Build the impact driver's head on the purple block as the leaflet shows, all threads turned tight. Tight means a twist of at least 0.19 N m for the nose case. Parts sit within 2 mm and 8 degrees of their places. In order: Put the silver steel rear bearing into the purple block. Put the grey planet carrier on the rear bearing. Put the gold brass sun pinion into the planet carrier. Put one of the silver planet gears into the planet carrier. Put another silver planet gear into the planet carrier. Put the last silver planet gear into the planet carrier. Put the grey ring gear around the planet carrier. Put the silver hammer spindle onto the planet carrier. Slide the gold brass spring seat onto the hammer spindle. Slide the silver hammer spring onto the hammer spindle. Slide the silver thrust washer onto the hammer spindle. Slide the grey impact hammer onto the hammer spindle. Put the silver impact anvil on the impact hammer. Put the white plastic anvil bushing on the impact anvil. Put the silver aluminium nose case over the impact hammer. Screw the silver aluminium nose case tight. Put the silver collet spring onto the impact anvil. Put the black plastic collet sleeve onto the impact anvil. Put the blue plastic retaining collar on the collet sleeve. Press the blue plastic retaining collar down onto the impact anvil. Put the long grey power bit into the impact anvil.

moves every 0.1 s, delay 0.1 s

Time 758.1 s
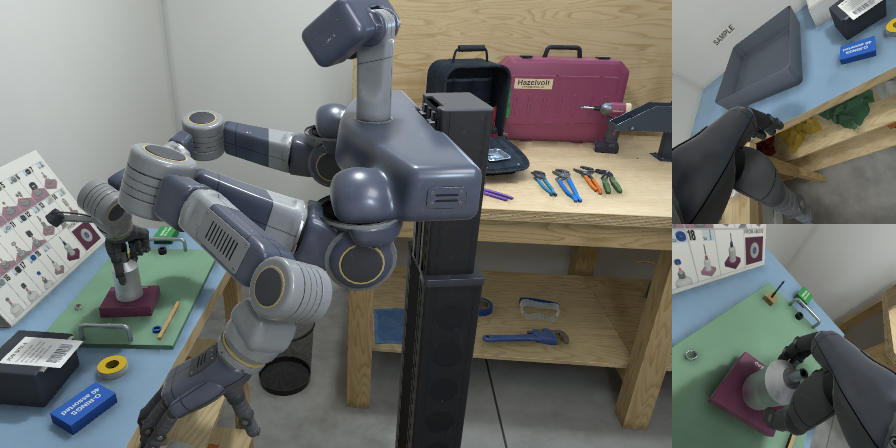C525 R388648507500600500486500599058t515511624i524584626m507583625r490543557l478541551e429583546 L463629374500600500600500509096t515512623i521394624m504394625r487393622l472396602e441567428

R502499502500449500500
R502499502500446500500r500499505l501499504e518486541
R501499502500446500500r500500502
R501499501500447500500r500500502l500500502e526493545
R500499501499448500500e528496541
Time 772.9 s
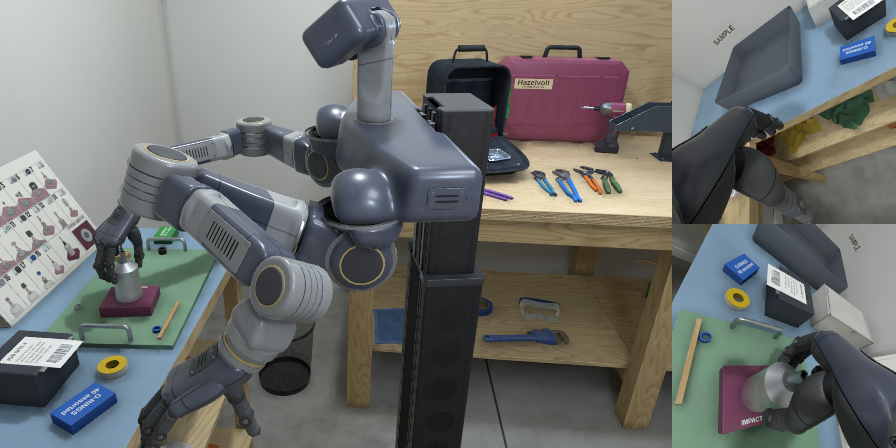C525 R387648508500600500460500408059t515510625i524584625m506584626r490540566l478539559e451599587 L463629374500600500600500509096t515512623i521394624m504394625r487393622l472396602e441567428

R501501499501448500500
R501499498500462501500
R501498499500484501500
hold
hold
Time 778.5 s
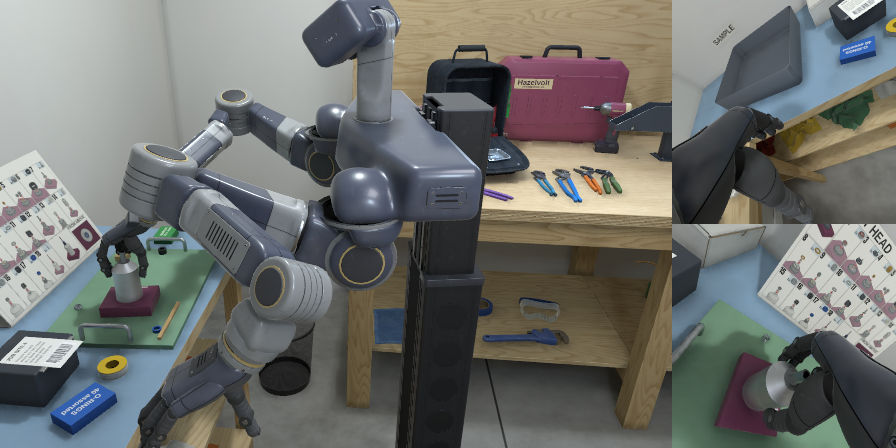C525 R388649508500600501400500504059t515510624i524584626m507584626r490542562l478540557e444577577 L463629374500600500600500509096t515512623i521394624m504394625r487393622l472396602e441567428

R499499501499464500500r500500502
R499499500499467500500l501499501e510510512
R499499500500467501500r500499501
R500499500500467501500r500499501
R500499500500467500500e499544504
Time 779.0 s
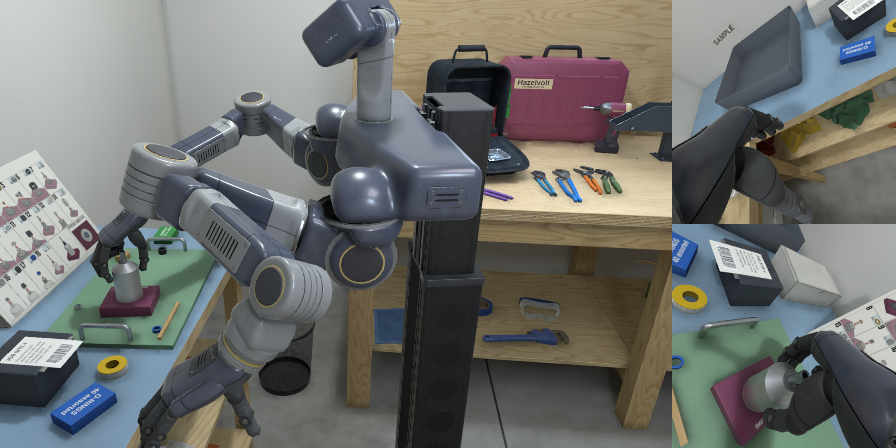C525 R388649508500600501423500437059t515510624i524584626m507584626r490541565l478540559e452582587 L463629374500600500600500509096t515512623i521394624m504394625r487393622l472396602e441567428

R500499500500464500500l500500501e494558495
R501500500500458500500e487558482
R501501500501453500500
R501501499501449501500
R501499498500453501500
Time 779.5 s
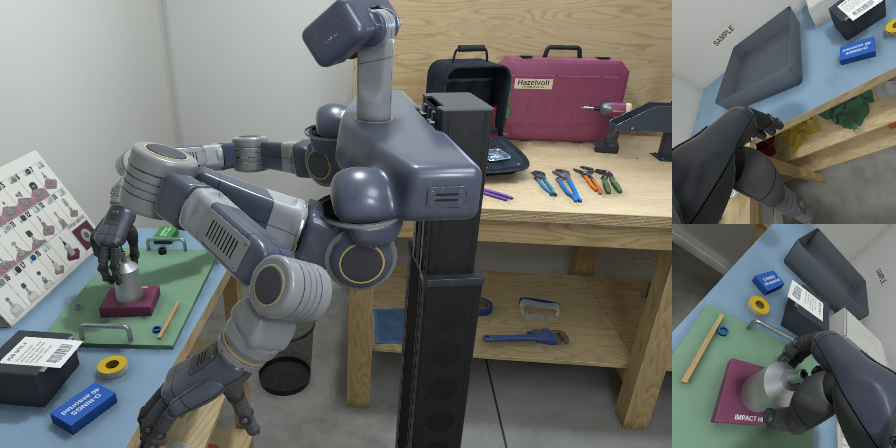C525 R387649508500600500486500401059t515510624i524584626m507584626r490541566l478539560e447606582 L462629375500600500600500509096t515512623i521394624m504394625r487393622l472396602e441567428

R501499499500473500500
R501499500
R502499501
hold
Rt500505500i500496499m500494499
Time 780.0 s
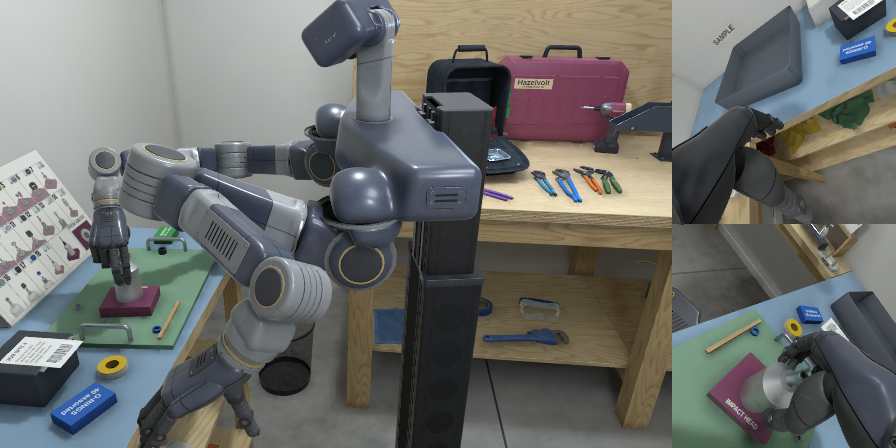C525 R387649507500600500530500405059t515510624i524584626m507584626r490540566l478539560e440606572 L463629374500600500600500509096t515512623i521394624m504394625r487393622l472396602e441567428

hold
Rt500505500i500495500
Rt500499500i500495500m500495500
Ri500499500m499500500
Rt500506500i500499500m500498500l501500499
Rt501513499i499497500m500496499r500500497l501500497
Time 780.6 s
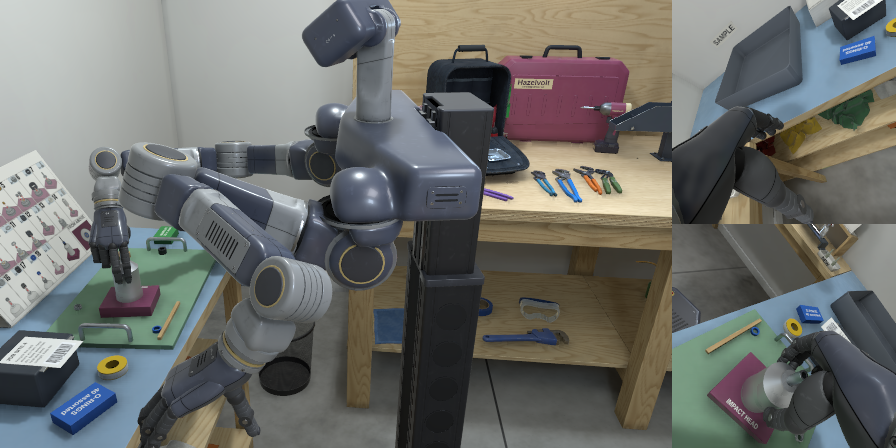C525 R387649507500600500530500404052t515511624i524579625m506578625r490540566l478539560e440606572 L463629374500600500600500509096t515512623i521394624m504394625r487393622l472396602e441567428

Rt501518498i499493500m500493499
R501499500500506500500i499493499m500493498r500500497
R501500500500525500500t501517498i499491499m500491498r500500497l501500498e515502520
R501500501500542501500l501500498
R501499502500548501500r500500497l500500498
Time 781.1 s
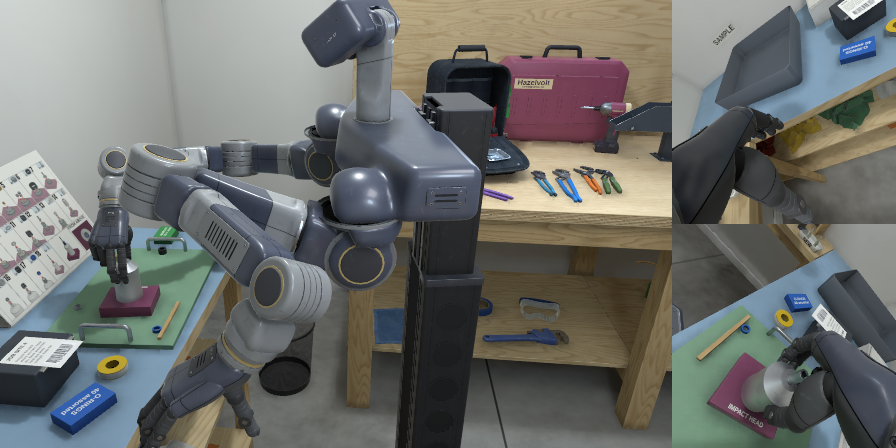C525 R387649508500600500504501400049t515514624i524579625m506578625r490540562l479539556e443606577 L463629374500600500600500509096t515512623i521394624m504394625r487393622l472396602e441567428

R501500502499547500500r500500497l500500498e521490524
R501500501499544500500
R501500501500540500500r500501497l500501498
R501500501500539500500e502492503
R501500501500539500500
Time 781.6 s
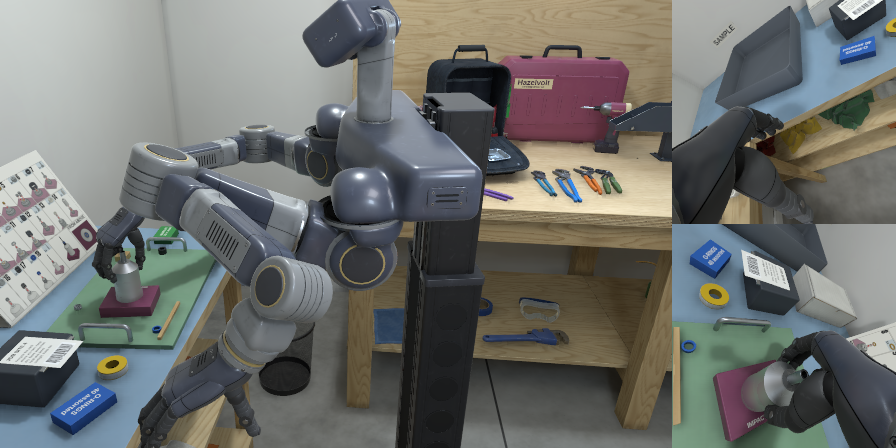C525 R387649508499600501429500430049t515515625i524579625m506578625r490541558l479540553e453600589 L463629374500600500600500509096t515512623i521394624m504394625r487393622l472396602e441567428

R502500501499539500500r500501499l500501498
R502500501500542500500e483492485
R502500501500546500500
R502500501500549500500i499491499r499501499e471498467
R502500501500550500500
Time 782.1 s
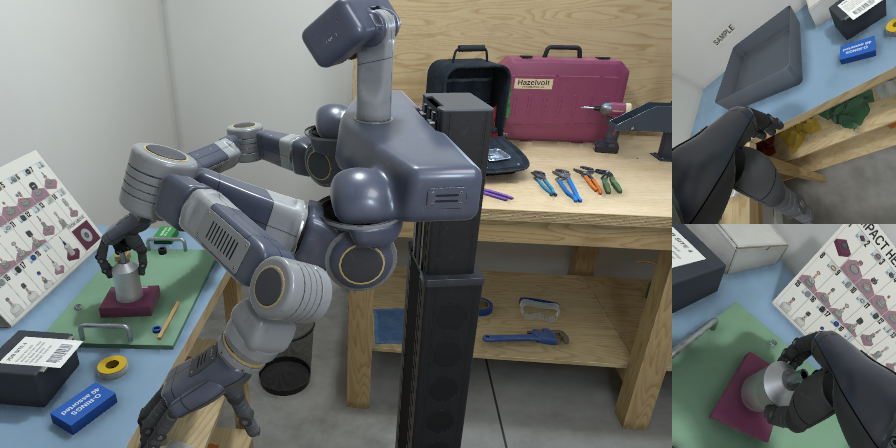C525 R388649508500600500400500504049t515515625i524579625m506578625r490542557l478541551e447598583 L463629374500600500600500509096t515512623i521394624m504394625r487393622l472396602e441567428

R502500501500543500500e475501464
R502500501500533500500t505516498
R502499501500526500500
R502499500500521500500t510516498m499492498r500501500
R501500498500512500500
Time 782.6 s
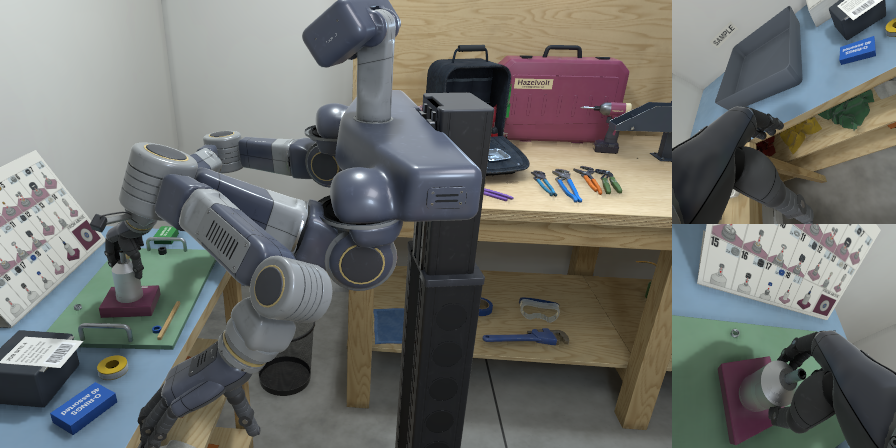C525 R389649509500600501424499565046t509516624i524578625m507575625r489542556l478541551e435599566 L463629375500600500600500509096t515512623i521394624m504394625r487393622l472396602e441567428

Rt512516498i498491499m499496500
R499499497499501500500
Rt513515498
hold
Rt514515498m500495499
R499500498499501500500e499495499
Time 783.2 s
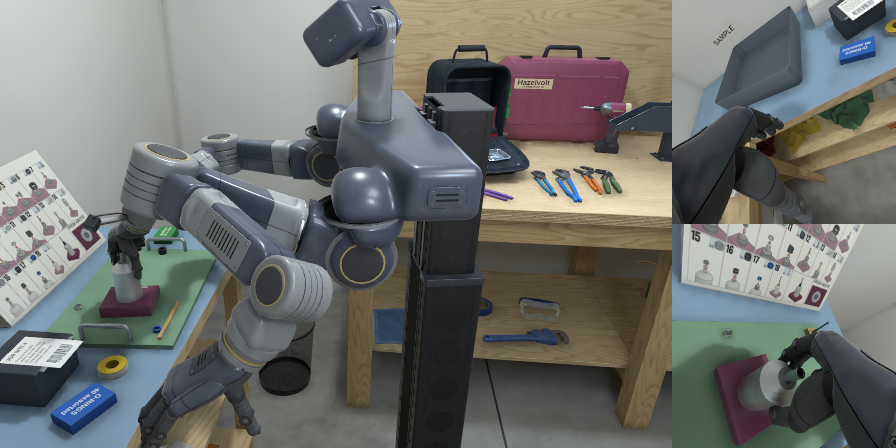C525 R389649509500600501429499570045t510517624i524578625m506575625r490543556l478541551e434600563 L463629375500600500600500509096t515512623i521394624m504394625r487393622l472396602e441567428

R499500497499510500500e495489491
R500500496499520500500e491486481
R499500496499523500500e491486479
R499499496499521500500e492487481
R499499496499513500500e495492487
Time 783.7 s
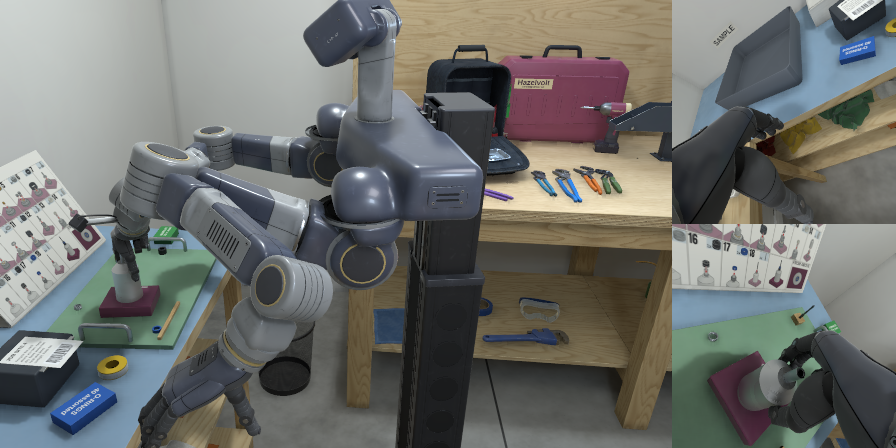C525 R389649509500600501450500587045t510517624i524578626m505574625r490543556l478541551e432594558 L463629375500600500600500509096t515512623i521394624m504394625r487393622l472396602e441567428

Ri498490499m500496499
hold
R499499498499501501500
hold
Ri497489498
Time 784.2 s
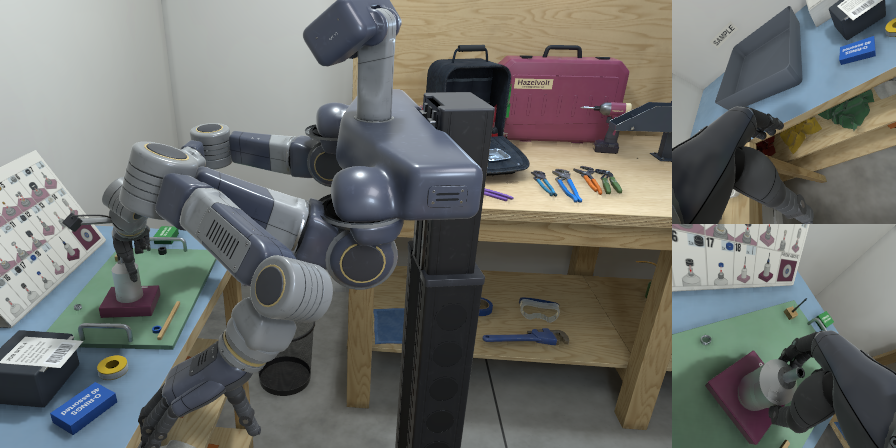C525 R389649509500600501457499590045t510517624i524579626m506574625r490543556l478541551e431592555 L463629375500600500600500509096t515512623i521394624m504394625r487393622l472396602e441567428

R501500500500500500500
hold
hold
hold
Rt511514498m500499500
R497499498t505507500i500495500
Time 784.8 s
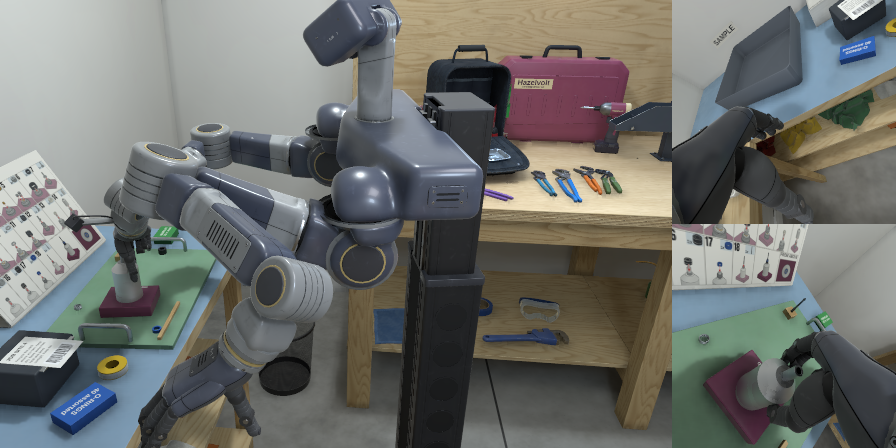C525 R390649509500600502456498590044t512517624i522578625m505573625r490543556l478541551e431592555 L463629374500600500600500509096t515512623i521394624m504394625r487393622l472396602e441567428

R496499497498501500500t500499500i500501500m500501500e499496497
R496499497t500498500i500502500m500502500e499495497
R497500497t502497500i500503500m500503500e499498497
Rt502497500i500503500m500503500e500499499
Rt502492500i500508500m500511500r500499502l500499501
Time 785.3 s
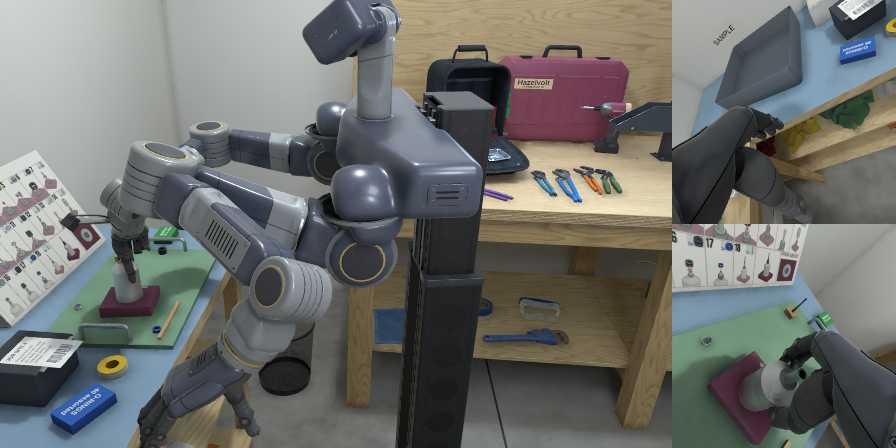C525 R389649508500600501457499591051t511513624i522581626m505577625r490543556l478541551e431591554 L463629374500600500600500509096t515512623i521394624m504394625r487393622l472396602e441566428

Rt503493500i501506500m501511500r500498504l500499503
Rt502496500i501502500m501510500r500498507l501497504
Rt502499500i501499500m501503500r500500504l501499506
Ri501499500m500499500r500500502l501500504
R501498500m500498500r500500502l501500503
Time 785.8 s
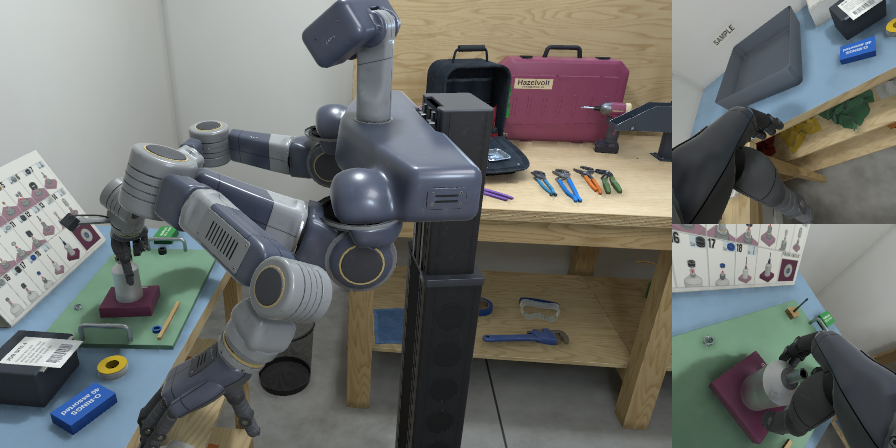C525 R389649508500600500457500590065t514507624i523586626m506588625r490541562l479539556e431590554 L463629374500600500600500509096t515512623i521394624m504394625r487393622l472396602e441567428

R501495500l500500502e500492499
R501491500r500500502e500486498
R501487500r500500502l500500501e501480498
R501484500e502477498
R501483501e503476498
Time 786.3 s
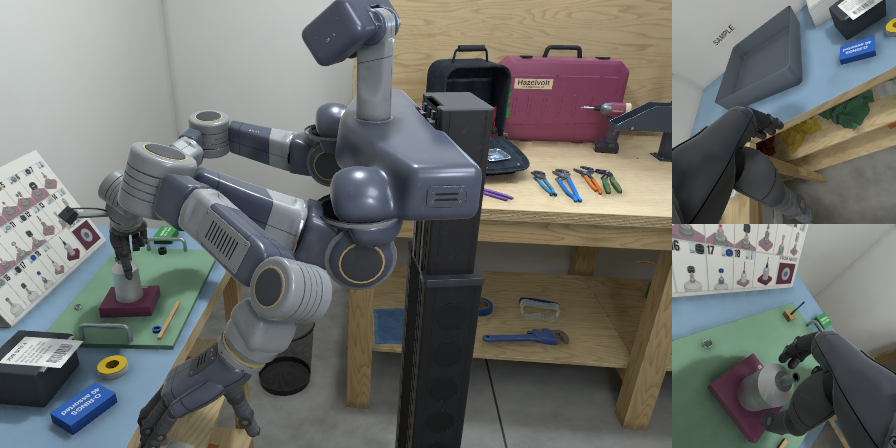C525 R389645508500600500457500590065t515507624i524586626m506587625r490541565l478539559e431585554 L463629374500600500600500509096t515512623i521394624m504394625r487393622l472396602e441566428

R501488501r500499501e502483497
R501495500
hold
hold
hold
R502499501
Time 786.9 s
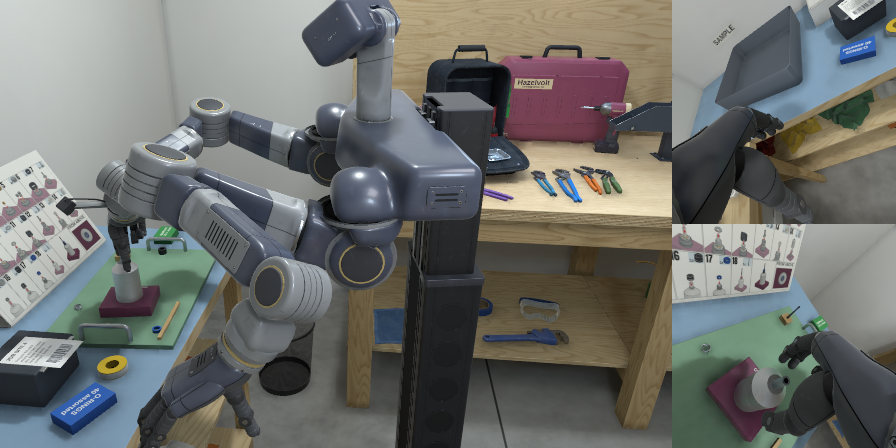C525 R389641508500600500457500590065t515507624i524586626m506587625r490540566l478539559e432577553 L463629374500600500600500509096t515512623i521394624m504394625r487393622l472396602e441567428

hold
Rt500498500i499504500m500493498
Rt500492501i496510501m499474487
Rt500485500i493516499m499462469
Rt500484499i493515498m500466457
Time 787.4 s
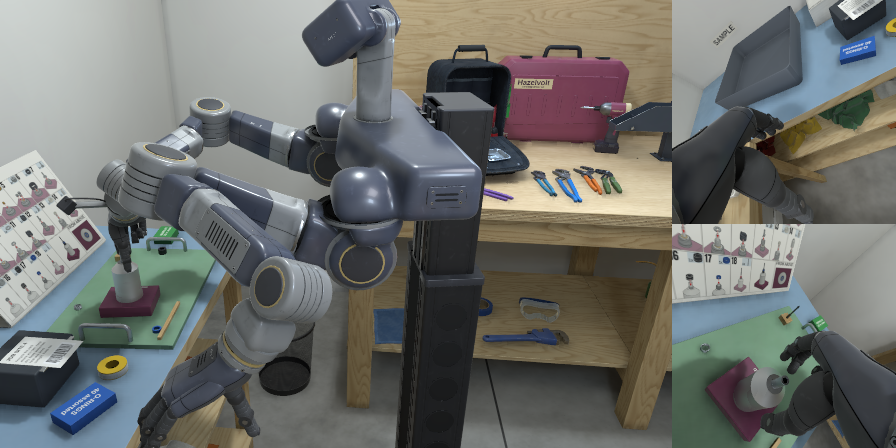C525 R389641508500600500457500590065t515502625i521594626m505569618r490540566l478539559e432577554 L463629374500600500600500509096t515512623i521394624m504394625r487393622l472396602e441567428

Rt500489498m501482466
Rm501495483
Rm501498493
Rm500500495
Rt500504501i499495501
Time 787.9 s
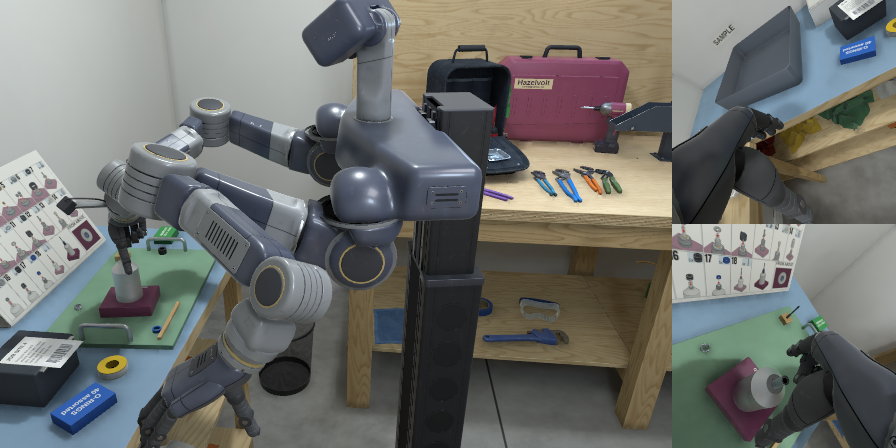C525 R389641508500600500457500590070t515488623i516604624m506543578r490540566l478539559e432577554 L463629374500600500600500509096t515512623i521394624m504394625r487393622l472396602e441567428

R499496500t500511501i499488501e500496497
R497494500500499500500t500511501i499488501e501491497
R494493500500497500500t500512499i500493499e501489495
R489495500500495500500t500510494i500492491e501491496
R485498499500493500500t500512487i500490486
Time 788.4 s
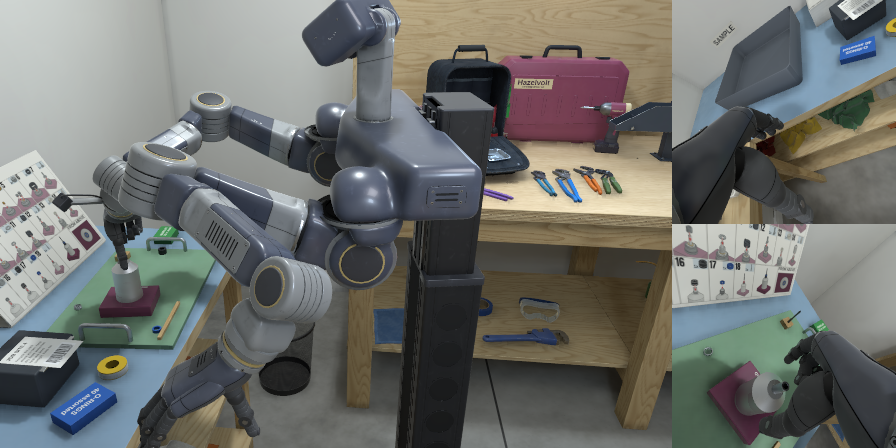C525 R386638508501600500454500589050t515502624i515590625m506544574r490540566l478539559e432574553 L463629374500600500600500509096t515512623i521394624m504394625r487393622l472396602e441566428

R481501498500492501500t501511484i501489483
R479506498501491500500t501510487i502491489
R478508498501490500500t502513493i502490495
R477512498500489501500i501490499
R476515498500489501500t501509499i501495500
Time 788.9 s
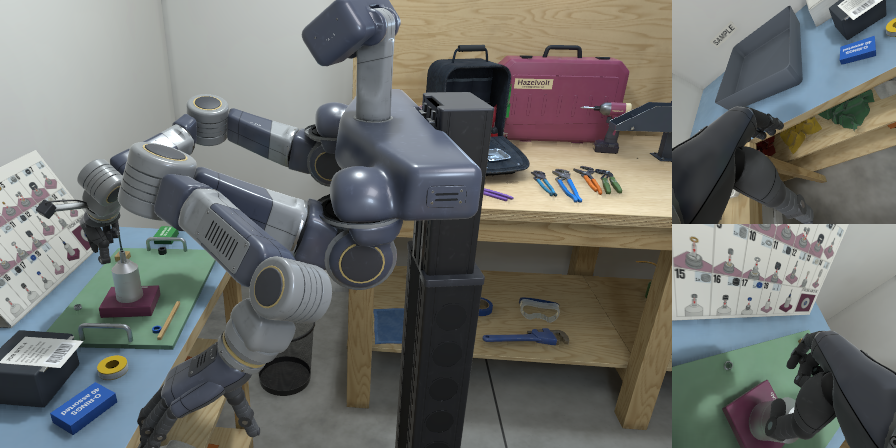C525 R374641506501600501440499580022t517521607i517572608m506543574r490540566l478539559e431575550 L463629374500600500600500509096t515512623i521394624m504394625r487393622l472396602e441566428

R477518498500490500500i500495500
R479521498500491500500t499497500i500498499m500500499
R482522499500492501500t499496500i500498500m501500500
R486522499500493501500t500501500i500499500m500500501
R490522499500495501500m500500501
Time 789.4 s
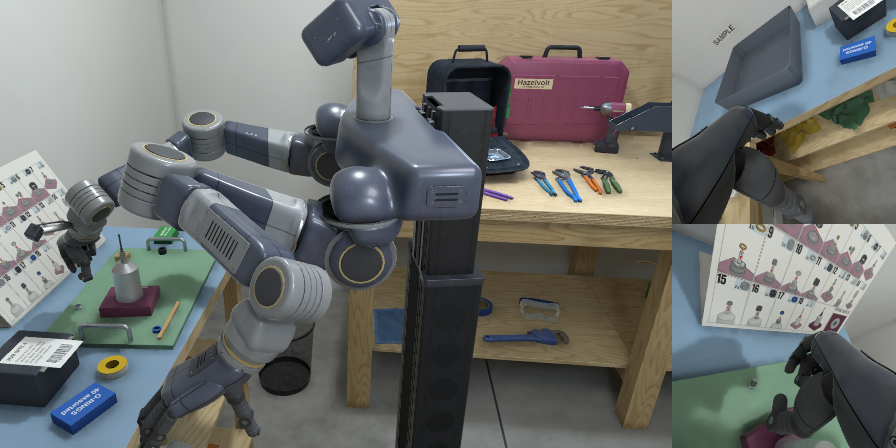C525 R362653505501600502427499568017t516523606i517567607m506543574r490540566l479539559e429583547 L463629374500600500600500509096t515512623i521394624m504394625r487393622l472396602e441566428

R493520500500497501500t501504500
R496517500t500502499i500496499m500500499r500500499
R498515500500499500500t501500500i500499500r501500500
R500512500t500502499i500497499r500500499e499506495
R501508500t500500501i500502501m500500501r500500501e499504496
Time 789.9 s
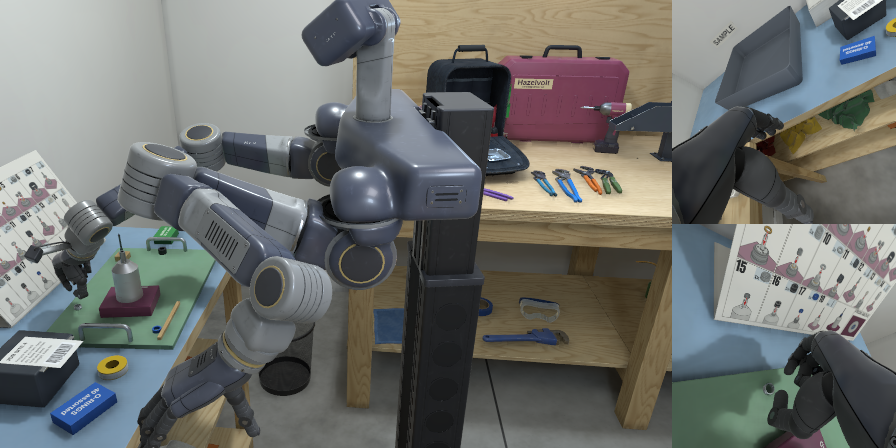C525 R359663505501600502423499564011t517528606i518565607m506543574r490540566l479539559e428591545 L463629374500600500600500509096t515512623i521394624m504394625r487393622l472396602e441566428

R501503500i500501500e500502498
hold
hold
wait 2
R502499501
hold
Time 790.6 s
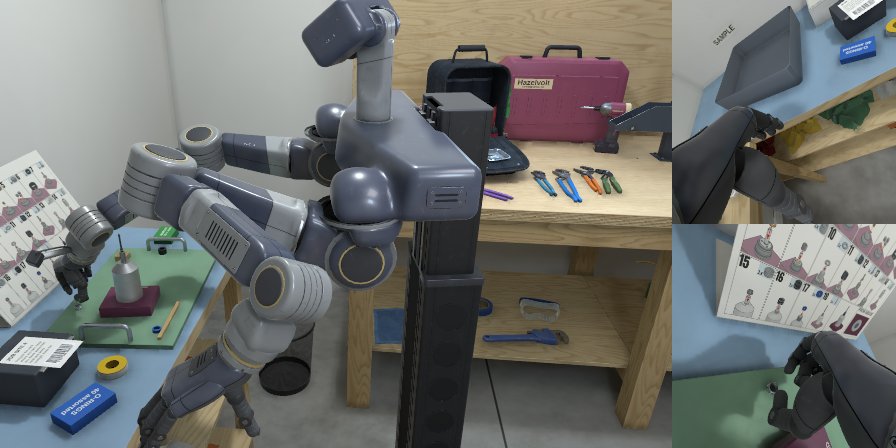C525 R359665505500600502423499564011t517528607i518566607m506543575r490540566l479539559e428591545 L463629374500600500600500509096t515512623i521394624m504394625r487393622l472396602e441567428

hold
R501500501
R501504502
R501509502
R501512502
R501512501
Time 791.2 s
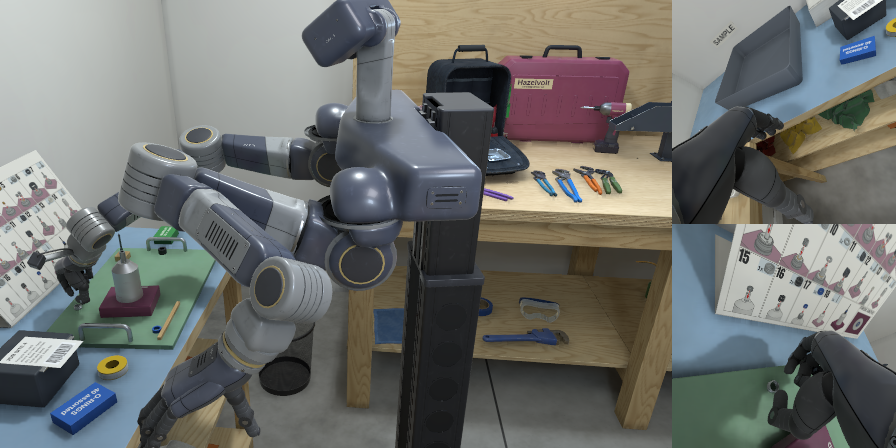C525 R359667505500600502423499564012t517528607i518566607m506543575r490540566l479539559e428592545 L463629374500600500600500509096t515512623i521394624m504394625r487393622l472396602e441567428

R501511501
R501509501
R501506500
R501504500
hold
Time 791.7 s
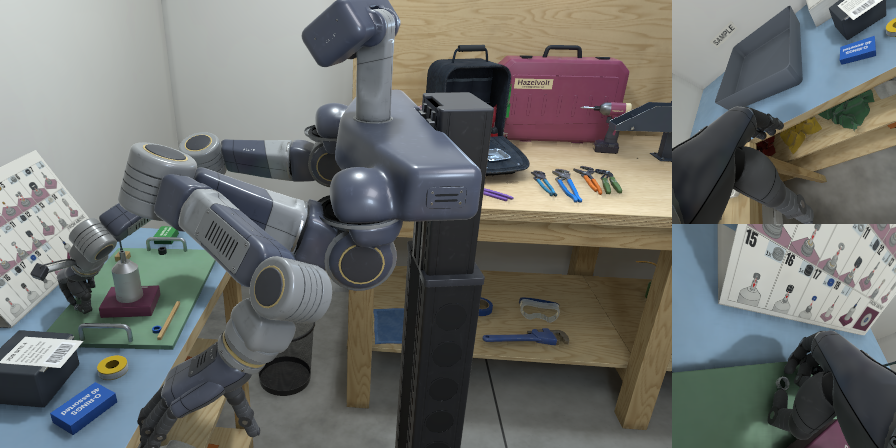C525 R359673505500600502423499564012t517528607i518566607m506543575r490540566l479539559e428596544 L463629374500600500600500509096t515512623i521394624m504394625r487393622l472396602e441567428

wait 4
Rt500504500i500496501
Rt500505500
Ri500495500
Ri500495500
Rt500502500i500495500
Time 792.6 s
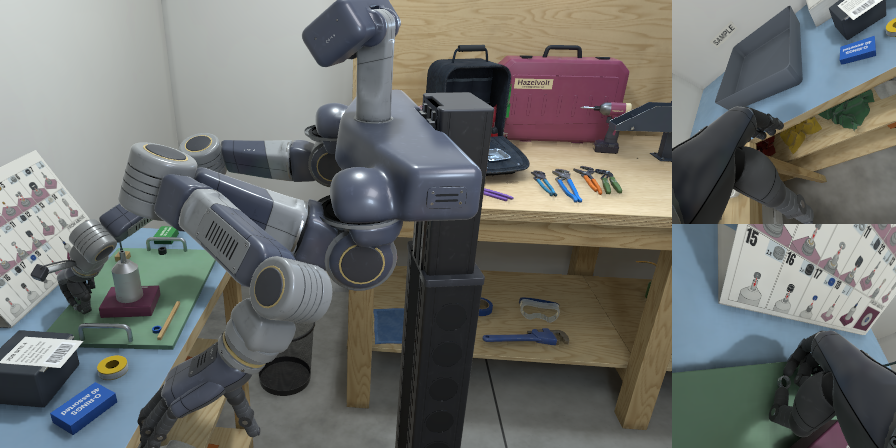C525 R359673506500600502423499564006t517532607i518562608m506543575r490540566l479539559e428596544 L463629374500600500600500509096t515512623i521394624m504394625r487393622l472396602e441567428

Rt500498500i500499500
Rt500500499i500498499m500500498r500500498l500500499
Rt501502498m500500497r500500497l501500497
Rt501504498i501496498m500500497
Ri501496499m500500497r500500497
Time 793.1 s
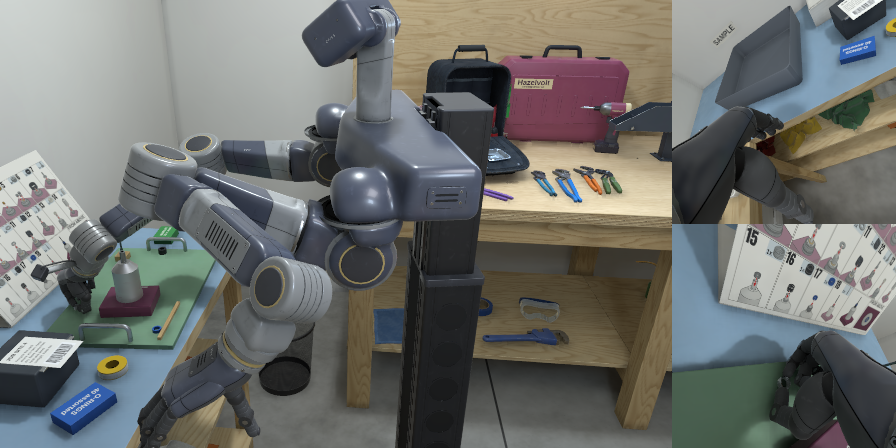C525 R359673505500600502423499564005t517532606i518560607m506543573r490540565l479539558e428596544 L463629374500600500600500509096t515512623i521394624m504394625r487393622l472396602e441567428

Rm500500497r500500497l500500498
R501499500m500500497l500500498
R501498500m500500497r500500497l500501498
R501494500m500500497r500500497l500501498
R501488501e501490502
